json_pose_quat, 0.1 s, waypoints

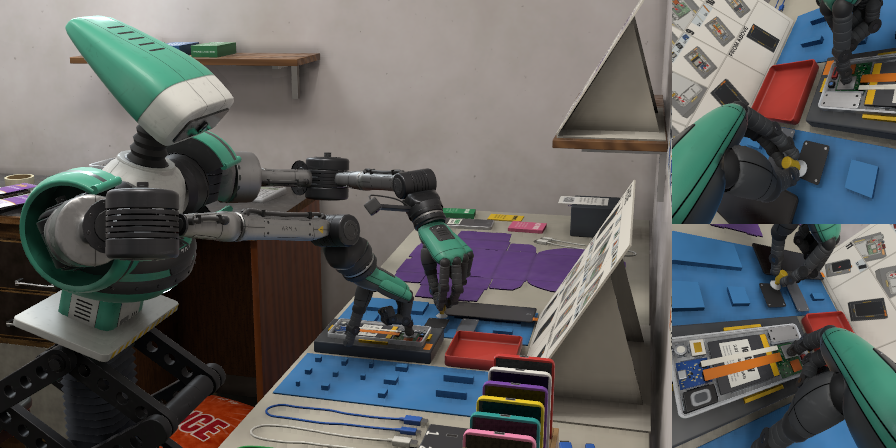R 534 -45 37, -8 3 -100, 72 70 -4, 70, tips 15 -12 123, 15 102 124, 6 43 74, -10 40 66, -21 39 60. L 604 117 47, 4 -3 -100, -70 71 -4, 5, tips 15 -36 125, 25 -56 126, 6 -56 125, -10 -43 57, -21 -41 52. Base. Camera 907 -1483 614, -29 92 -25, 96 29 -2
{"right": {"position": [0.534, -0.045, 0.037], "rotation": [0.040, -0.390, -0.920, 0.003], "gripper": 0.070, "thumb": [0.015, -0.012, 0.123], "index": [0.015, 0.102, 0.124], "middle": [0.006, 0.043, 0.074], "ring": [-0.010, 0.040, 0.066], "little": [-0.021, 0.039, 0.060]}, "left": {"position": [0.604, 0.117, 0.047], "rotation": [0.011, -0.379, 0.925, -0.019], "gripper": 0.005, "thumb": [0.015, -0.036, 0.125], "index": [0.025, -0.056, 0.126], "middle": [0.006, -0.056, 0.125], "ring": [-0.010, -0.043, 0.057], "little": [-0.021, -0.041, 0.052]}, "base": [0.000, 0.000, 0.000]}

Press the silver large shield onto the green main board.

{"right": {"position": [0.531, -0.047, 0.034], "rotation": [0.045, -0.382, -0.923, 0.017], "gripper": 0.055, "index": [0.016, 0.091, 0.127], "middle": [0.006, 0.044, 0.075], "ring": [-0.010, 0.040, 0.065], "little": [-0.020, 0.039, 0.060]}, "left": {"position": [0.605, 0.117, 0.057], "rotation": [0.011, -0.375, 0.927, -0.019], "gripper": 0.000, "thumb": [0.016, -0.044, 0.123], "index": [0.023, -0.052, 0.125], "middle": [0.006, -0.051, 0.123], "ring": [-0.010, -0.042, 0.057], "little": [-0.022, -0.041, 0.052]}, "base": [0.001, 0.000, 0.000]}
